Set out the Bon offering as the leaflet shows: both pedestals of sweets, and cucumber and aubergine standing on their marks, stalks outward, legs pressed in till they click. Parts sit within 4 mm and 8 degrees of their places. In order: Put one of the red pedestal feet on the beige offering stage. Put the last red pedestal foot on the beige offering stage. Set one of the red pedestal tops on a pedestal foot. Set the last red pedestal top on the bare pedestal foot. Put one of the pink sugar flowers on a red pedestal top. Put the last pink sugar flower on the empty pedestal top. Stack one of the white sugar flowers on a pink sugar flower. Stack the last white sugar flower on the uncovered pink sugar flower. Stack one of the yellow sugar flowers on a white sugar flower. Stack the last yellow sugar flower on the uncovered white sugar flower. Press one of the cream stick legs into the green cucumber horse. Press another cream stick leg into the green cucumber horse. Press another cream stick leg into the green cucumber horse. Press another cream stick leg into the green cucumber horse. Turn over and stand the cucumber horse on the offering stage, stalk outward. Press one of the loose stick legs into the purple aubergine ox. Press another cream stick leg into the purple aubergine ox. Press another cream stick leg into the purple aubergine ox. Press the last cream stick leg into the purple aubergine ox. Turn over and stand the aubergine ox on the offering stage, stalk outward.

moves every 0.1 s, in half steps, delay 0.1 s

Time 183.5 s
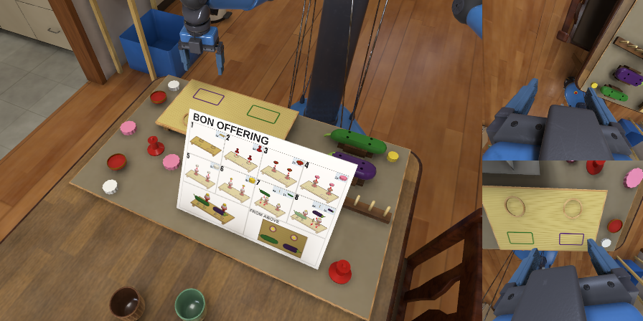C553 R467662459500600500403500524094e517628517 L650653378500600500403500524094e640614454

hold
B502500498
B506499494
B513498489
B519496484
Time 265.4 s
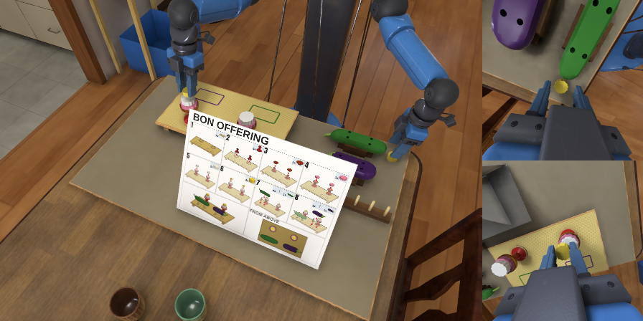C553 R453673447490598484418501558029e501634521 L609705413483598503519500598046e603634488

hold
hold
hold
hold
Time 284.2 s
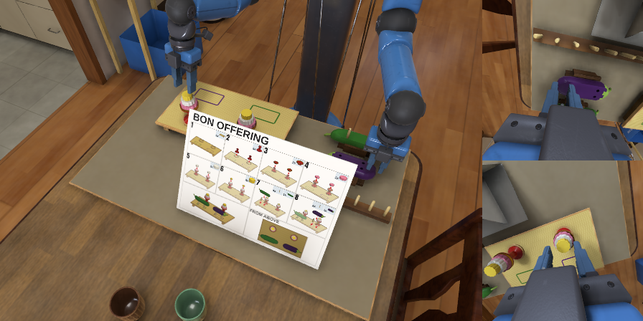C553 R452671449490598486419500558044e501634521 L585691384501600504410500543020e600632462

L524516408
L523516414496500500500
L516522438
L508526466
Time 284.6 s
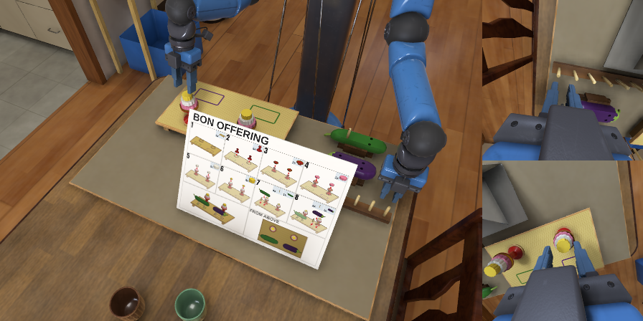C553 R452671449490598486419500558044e501634521 L590695364500600501410500543020e599625444

L504516486498500501500
L501504497
hold
hold
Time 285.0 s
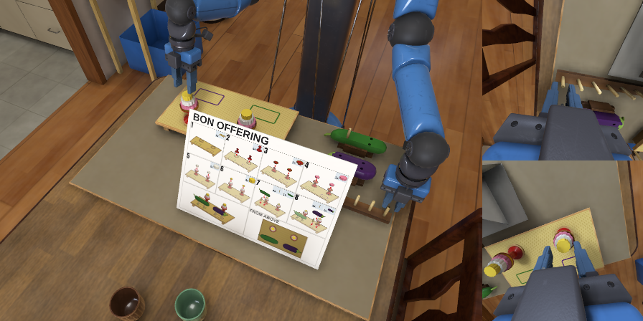C553 R452671449490598486419500558044e501634521 L591698361500600501410500543020e599623439

hold
L500514500
L498530501
L499532503
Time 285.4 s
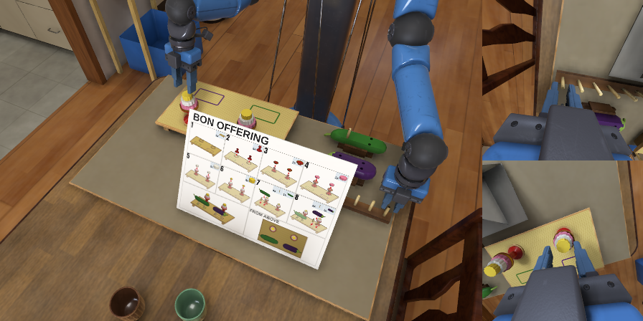C553 R452671449490598486419500558044e501634521 L591701362500600500410500543020e599623439

L499526503
L500514500
L500504500
hold
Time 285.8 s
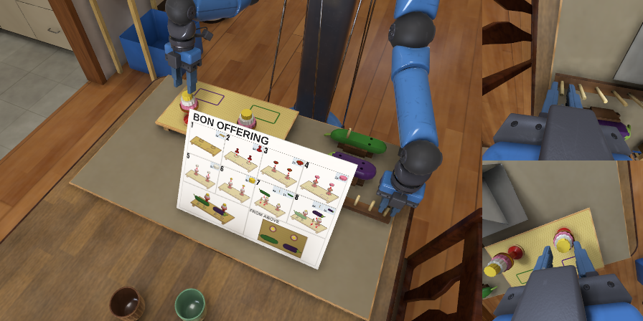C553 R452671449490598486419500558044e501634521 L590706362500600500410500543020e599622437

L500500500500500500480
hold
hold
hold
hold
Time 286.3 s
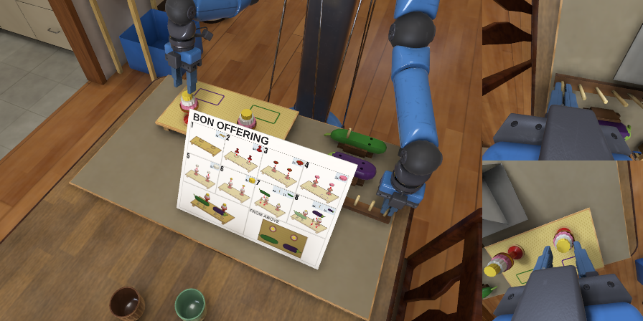C553 R452671449490598486419500558044e501634521 L590706362500600500410500543007e599622437

hold
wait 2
L501474502
L500444504
L499424519
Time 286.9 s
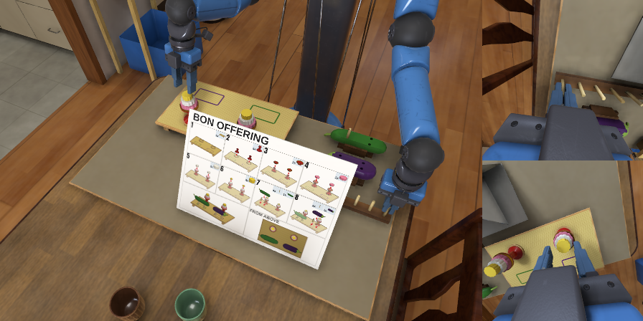C553 R452671448490598486419500558044e501634521 L590700362500600500410500543007e599623439

L499420539
L500440569503500498500
L501468591
L500488601505500497500
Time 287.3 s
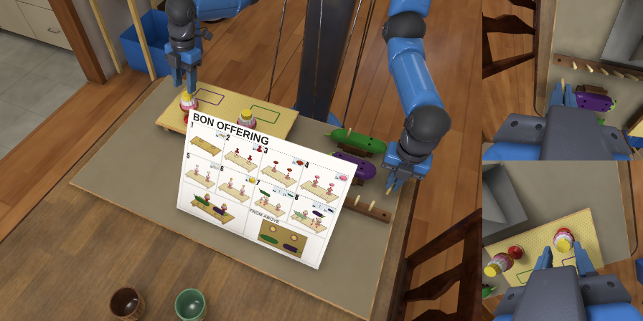C553 R452671449490598486419500558044e501634521 L590687373501600501410500543007e600628449

L499498604506500499500
L500502606506502499500
L501502605505502497500
L501500605505500497500
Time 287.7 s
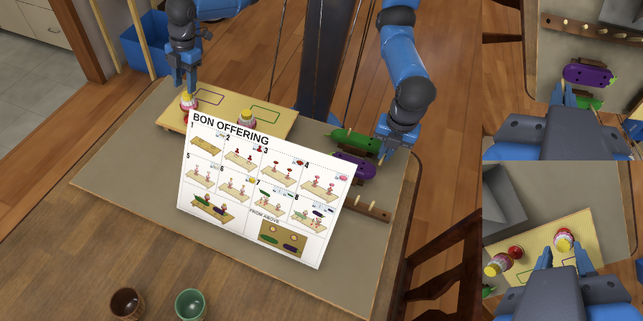C553 R452671449490598486419500558044e501634521 L590687396502600504410500544007e602633469

L500502598
L500508573504500500500
L500514548
L499512523
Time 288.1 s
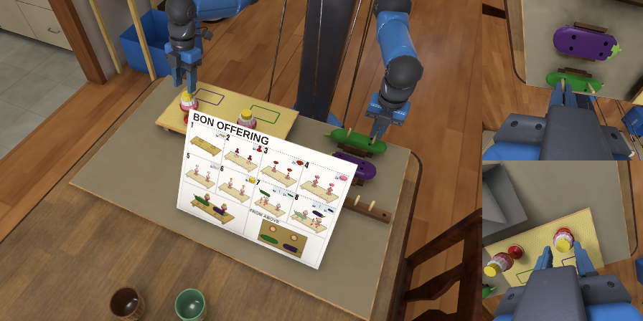C553 R452671449490598486419500558044e501634521 L590687414503600507410500544007e605634487

hold
hold
hold
hold
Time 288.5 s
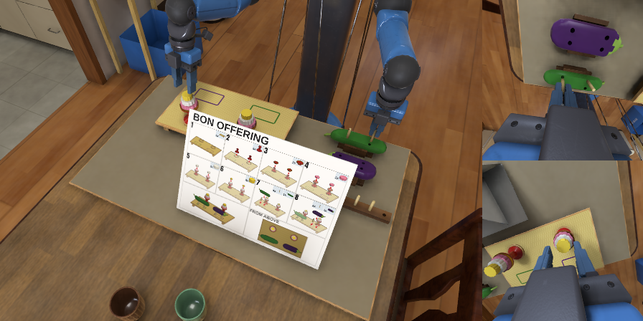C553 R452671449490598486419500558044e501634521 L590689416503600507410500544007e605634490

L500508500503500498500
L500518500507500496500
L500520500505500497500
L501520502503500498500
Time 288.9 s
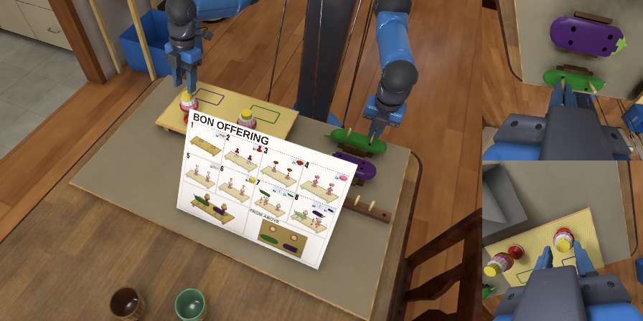C553 R452671449490598486419500558044e501634521 L590692416505599510410500544007e605634488

L501518502
L501512502
hold
hold
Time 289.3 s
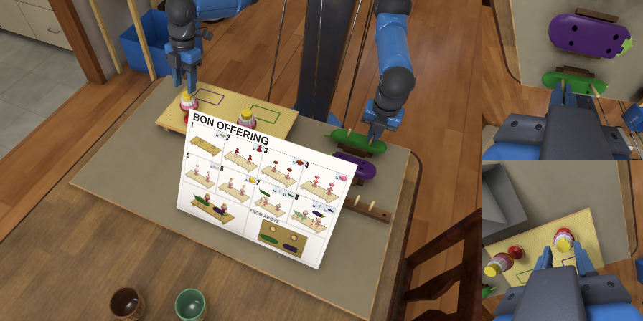C553 R452671449490598486419500558044e501634521 L591694416505599511410500544007e605634487

hold
L500504500502500499500
L500506500505500497500
L500510500
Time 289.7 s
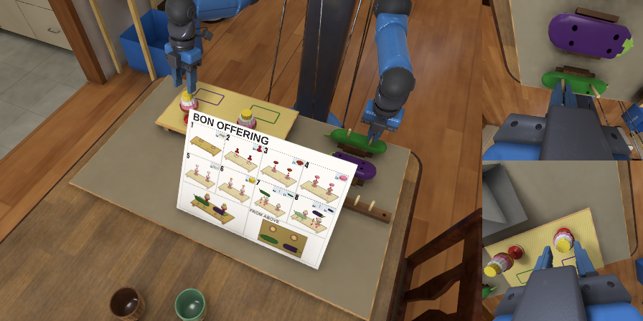C553 R452671449490598486419500558044e501634521 L590695416506599512410500544007e605634487

L501514502
L501516502502500499500
L502518503
L502516503
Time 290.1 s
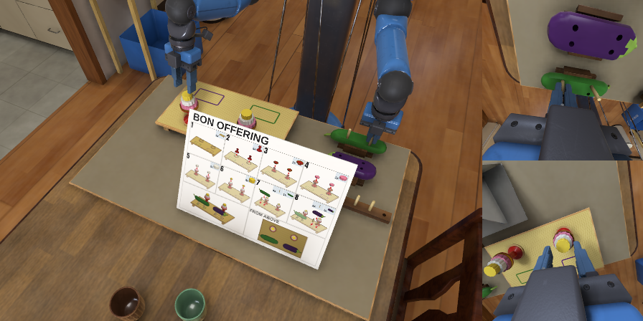C553 R452671449490598485419500558044e501633521 L590697416507599514410500544007e604634486

hold
hold
L501504502
L501500502500500500513
hold
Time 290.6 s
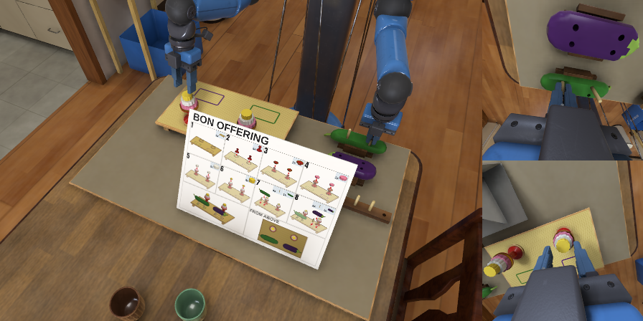C553 R452671449490598486419500558044e501634521 L591697416507599514410500544007e605634486

hold
hold
hold
hold
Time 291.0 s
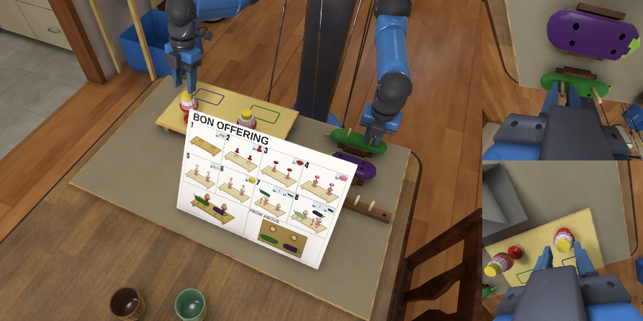C553 R452671449490598486419500558044e501634521 L591698417507599514410500544020e605634486

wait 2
L497472495
L491446489
L466444476498500501500
L439458465497500502500
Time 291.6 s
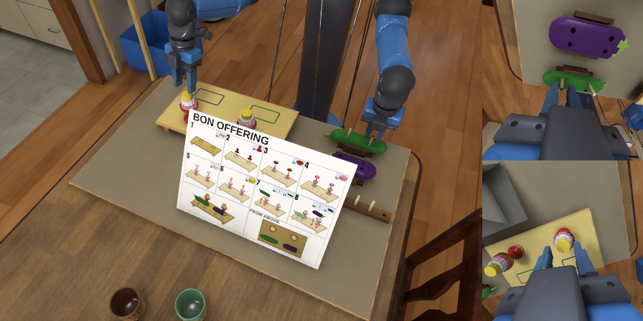C553 R452671449490598486419500558044e501634521 L589690415507599514410500544020e604634485

L420486456495500503500
L409510452493500504500
L404520451493500504500
L405520453493500504500
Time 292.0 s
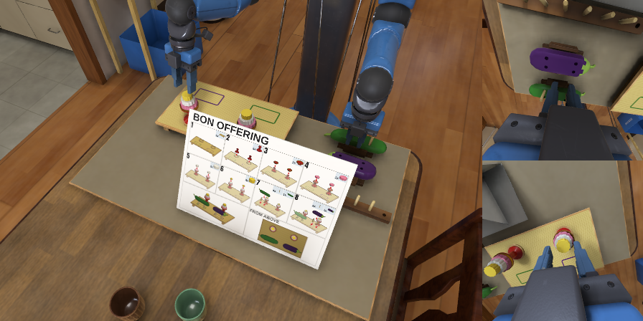C553 R452671449490598486419500558044e501634521 L570688405505599509410501544020e600634474

L405520453491500505500
L406520452491500505500
L406520452493500504500
L410520454493500504500
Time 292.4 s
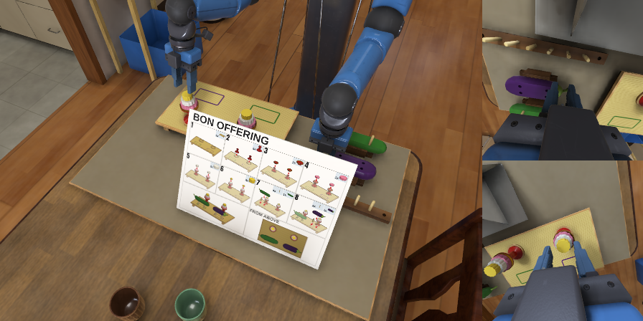C553 R452671449490598486419500558044e501634521 L549693394503600504410501544020e591631462

L433526467493500504500
L461528480496500505500
L483518491
hold
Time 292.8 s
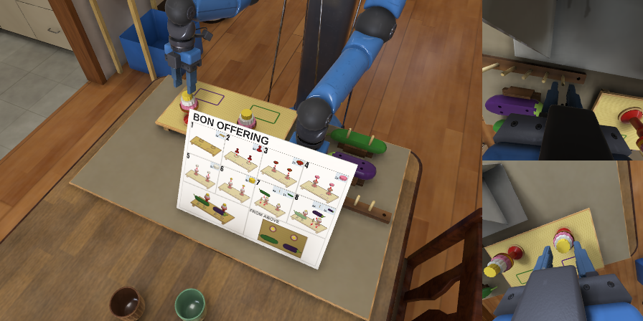C553 R452671449490598486419500558044e501634521 L536698388501600501410500544020e582626453

L502500499498500501500
hold
hold
L500516500
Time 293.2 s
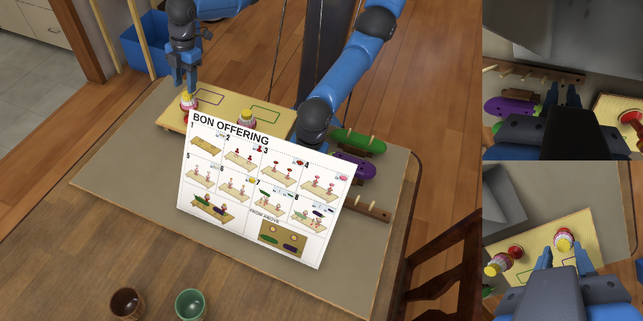C553 R452671449490598486419500558044e501634521 L536698388500600500410500544020e582626452

L502532499
L502532499
L502526499
L500516500
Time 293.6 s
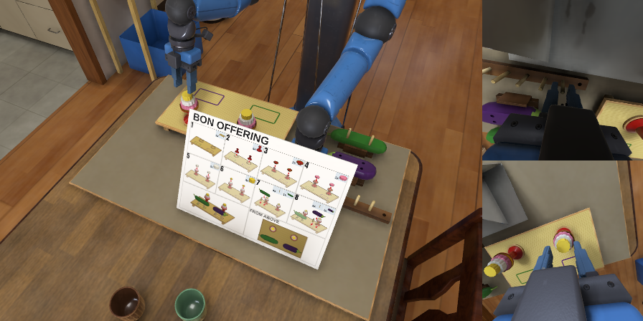C553 R452671449490598486419500558044e501634521 L537705388500600500410500544020e581625451

hold
hold
L500498500500500500480
hold
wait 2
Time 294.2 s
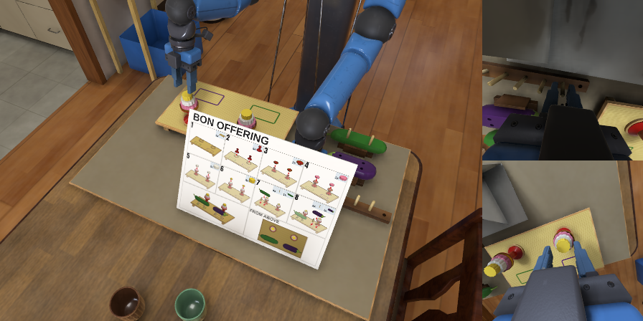C553 R452671449490598486419500558044e501634521 L537706388500600500410500544020e581625451

L501500502
hold
hold
hold
L500474500
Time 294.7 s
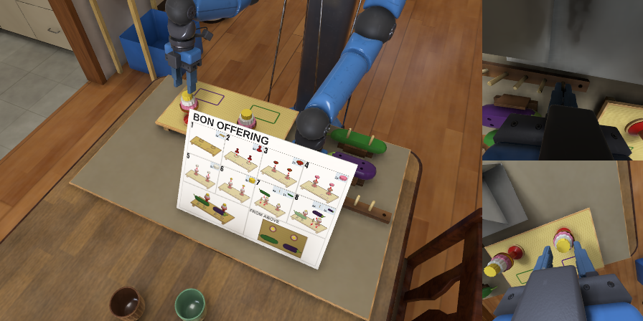C553 R452671449490598486419500558044e501634521 L537706388500600500410500544007e581625451

L503446505
L517438530502500499500
L531444559503500498500
L540460579503500498500
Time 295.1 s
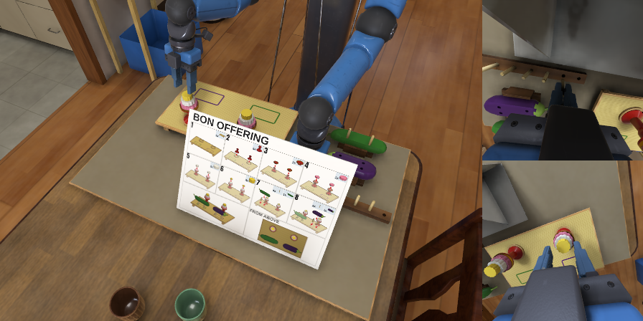C553 R452671448490598486419500558044e501634521 L538697390500600500410500544007e584628455

L546478591505500497500
L549488596507500496500
L549488596
L548488594506500499500
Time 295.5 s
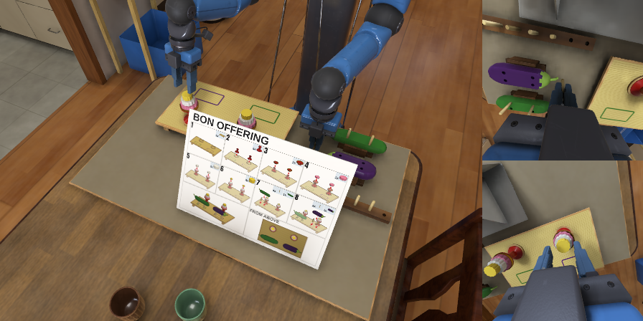C553 R452671449490598486419500558044e501634521 L548690409502600503410501544007e595633471

L550488593508500498500
L555488590507500496500
L562490578505500497500
L574492530505500497500
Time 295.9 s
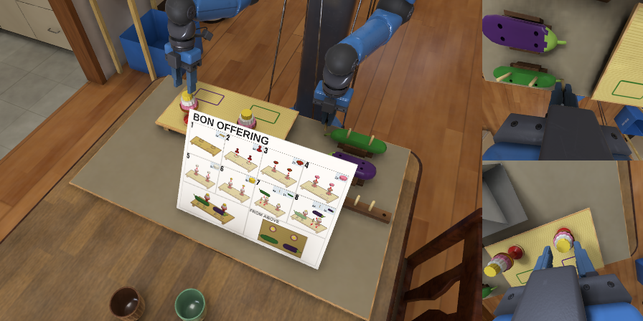C553 R452671449490598486419500558044e501634521 L559687429504600507410500544007e607634487

L582496482507500496500
L563506465
L538514470503500496500
L518508483
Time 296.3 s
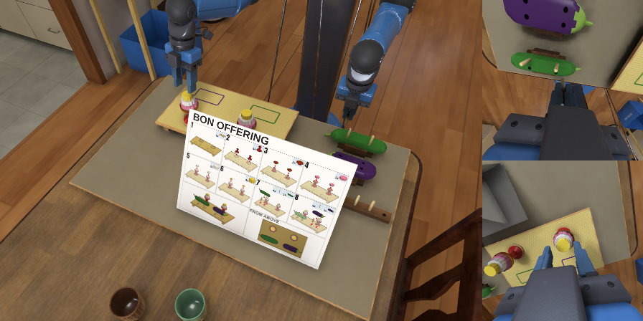C553 R452671449490598486419500558044e501634521 L575687430505599511410499544007e610633494

L506502494
hold
hold
hold
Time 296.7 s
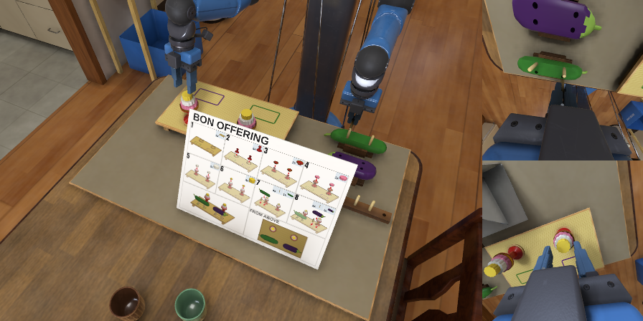C553 R452671449490598486419500558044e501634521 L577688428506599511410500544007e609633493

hold
L501516502
L502530503501498502500
L502528503
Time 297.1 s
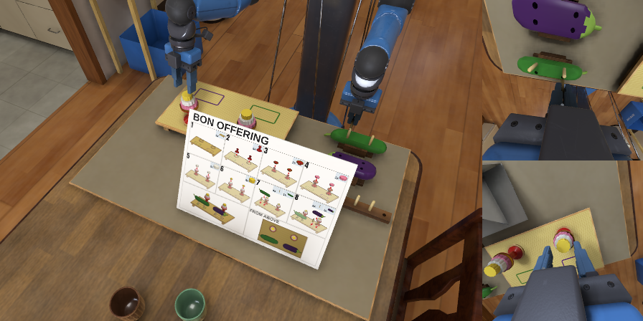C553 R452671449490598486419500558044e501634521 L577690428506599511410500544007e609633493

L501518502500500500500
L501510502
hold
hold
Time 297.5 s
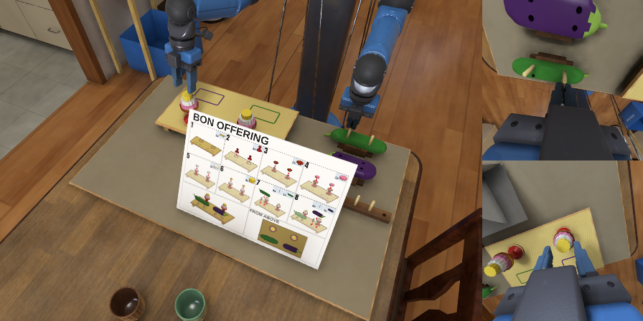C553 R452671449490598486419500558044e501634521 L578694429506599512410500544007e609633493

L500500500498500501500
L501502502497500502500
L501502502497500502500
L501502502497500502500
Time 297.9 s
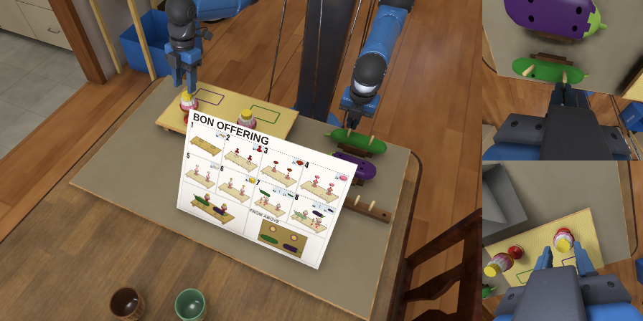C553 R452671449490598486419500558044e501634521 L578694429505599511410500544007e609633494

L502502503497500502500
L502502503497500502500
L501502502497500502500
L501504502497500502500
